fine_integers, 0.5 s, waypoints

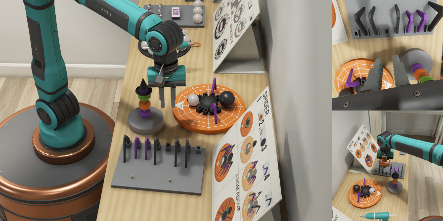R 564 -301 967, 3 -8 -100, -98 -18 -1, 20. Camera 798 -1572 2042, -14 75 -65, 99 16 -3
56403,-30083,96676,23776,-19789,1146,2000

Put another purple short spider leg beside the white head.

47472,-38639,90777,24451,-23803,-5580,2000
